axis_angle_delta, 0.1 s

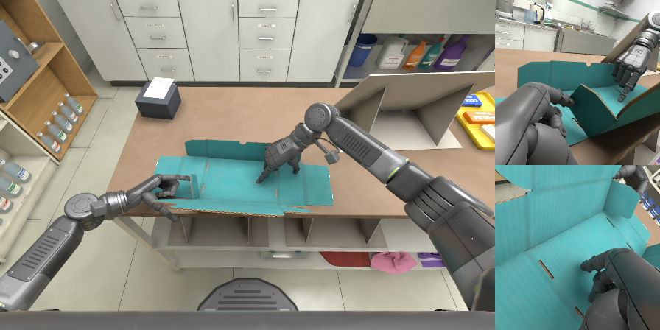R 444 -89 852, 0 -1 -100, -29 96 -1, 72, tips 18 -12 122, 17 108 123, 6 44 74, -10 40 66, -21 39 60. L 355 181 875, -10 -83 -54, -92 29 -26, 71, tips 15 12 123, 15 -106 123, 6 -44 74, -10 -40 66, -21 -39 60. Base. Head 0 55. Camera 64 2 1453, 57 0 -82, 0 -100 0

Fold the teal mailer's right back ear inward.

right position: -0.3 -0.2 -0.8; rotation: 0.53 0.84 -0.09 0.6; gripper: 5.7; thumb: -0.1 0.4 0.1; index: -0.1 0.1 -0.1; middle: 0.0 0.0 0.0; ring: 0.0 0.0 -0.1; little: 0.0 0.0 0.0
left position: 0.3 -2.8 0.2; rotation: 0.42 -0.17 -0.89 8.5; gripper: 7.3; thumb: 0.0 0.0 0.0; index: 0.1 -0.2 -0.1; middle: 0.0 0.0 0.0; ring: 0.0 0.0 0.0; little: 0.0 0.0 0.0
base: 0.0 0.0 0.0
